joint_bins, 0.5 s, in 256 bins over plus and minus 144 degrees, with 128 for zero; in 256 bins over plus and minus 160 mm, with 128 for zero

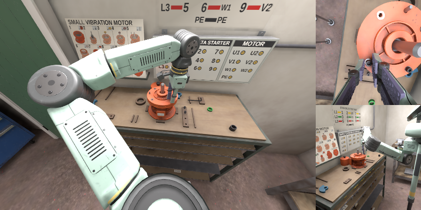R joints -61 115 71 111 65 99 -161, 649 4 161, 7 9 -99, 96 26 9, 16. Torso joints 619. Base. Head 9 43. Camera 238 13 494, 72 11 -69, 15 -99 0

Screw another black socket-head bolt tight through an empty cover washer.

129 127 127 128 129 129 137 17 128 128 128 128 128 128
